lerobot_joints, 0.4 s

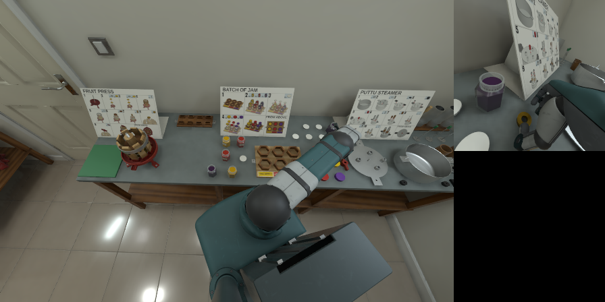R joints 76 88 42 7 34, 278 -749 22, 37 -9 -93, -21 -98 1, 27, tips 16 18 106, 16 76 107, 6 43 74. Torso joints 753. Base. Head -25 58. Camera 3 144 891, 48 -22 -85, -42 -91 0
{"j1.pos": 76.1, "j2.pos": 88.5, "j3.pos": 41.6, "j4.pos": 7.4, "j5.pos": 33.7, "grip.pos": 28, "thumb_x.pos": 16.2, "thumb_y.pos": 17.6, "thumb_z.pos": 106.4, "index_x.pos": 16.2, "index_y.pos": 76.0, "index_z.pos": 107.1, "middle_x.pos": 6.4, "middle_y.pos": 43.4, "middle_z.pos": 74.4, "t1.pos": 753.4, "forward.pos": 0.0, "left.pos": 0.0, "turn_left.pos": 0.0, "pan.pos": -24.6, "tilt.pos": 58.1}

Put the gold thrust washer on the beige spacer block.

{"j1.pos": 75.9, "j2.pos": 92.7, "j3.pos": 36.5, "j4.pos": 8.1, "j5.pos": 33.8, "grip.pos": 28, "thumb_x.pos": 16.2, "thumb_y.pos": 17.2, "thumb_z.pos": 106.0, "index_x.pos": 16.2, "index_y.pos": 76.1, "index_z.pos": 107.2, "middle_x.pos": 6.6, "middle_y.pos": 43.5, "middle_z.pos": 74.8, "t1.pos": 753.4, "forward.pos": 0.0, "left.pos": 0.0, "turn_left.pos": 0.0, "pan.pos": -24.6, "tilt.pos": 58.0}
